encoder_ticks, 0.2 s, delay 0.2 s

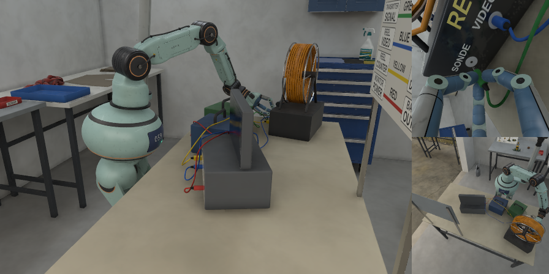R joints -56 65 81 83 -62 145, 513 432 48, 88 -20 -42, -41 10 -91, 9, tips 0 -12 144, 13 4 144, -12 4 144. Torso joints 297. Base. Camera 627 -1192 493, -26 90 -34, 96 27 0
1412,2782,2966,2995,1338,3697,9,0,-12,144,13,4,144,-12,4,144,297,0,0,2048

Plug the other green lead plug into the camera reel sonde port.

1436,2733,2996,3025,1439,3646,0,0,-10,143,-1,2,137,1,1,137,297,0,0,2048
